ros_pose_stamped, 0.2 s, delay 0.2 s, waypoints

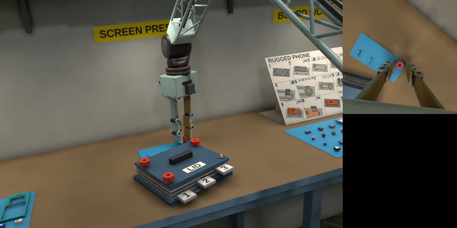R 83 -905 836, 0 0 -100, -89 -45 0, 41. Base. Camera 442 106 1277, -29 -91 -31, -94 33 -9
pose: {position: {x: 0.0831, y: -0.9049, z: 0.8357}, orientation: {x: 0.853, y: -0.523, z: 0.001, w: 0.001}}
gripper: {position: 0.0412}
base: {forward: 0.0000, left: 0.0000, turn_left: 0.000}

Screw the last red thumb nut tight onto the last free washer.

pose: {position: {x: 0.0837, y: -0.9051, z: 0.8352}, orientation: {x: 0.853, y: -0.523, z: -0.002, w: 0.000}}
gripper: {position: 0.0020}
